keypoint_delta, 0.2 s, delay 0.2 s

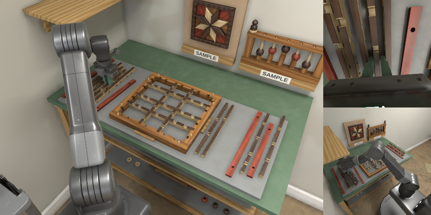R -275 808 1019, 0 100 0, 85 0 -53, 17. Base. Camera 1661, -1 69 72, 100 1 0

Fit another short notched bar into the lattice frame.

R501499499515500492486500510 B500500500
